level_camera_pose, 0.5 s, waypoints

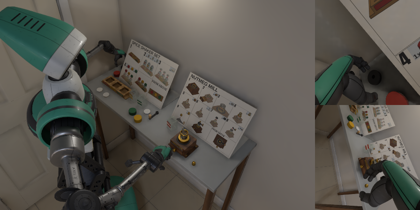R 20 1016 673, 30 95 6, 7 -8 99, 33, tips 15 23 124, 24 70 125, 6 71 125, -10 40 66, -22 39 59. L -270 1113 1584, -1 100 1, -74 0 -67, 62, tips 15 -8 124, 24 -86 125, 7 -86 125, -10 -40 66, -21 -39 60. Base. Camera 2051, 0 70 72, 100 1 0
R505754418530595506507492599033t500500500i500500500m500500500r500500500l500500500 L433778646499600501426500433062t500500500i500500500m500500500r500500500l500500500 B500500500

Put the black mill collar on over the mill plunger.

Rm500500499l501501499 L436783649499600501426500433062
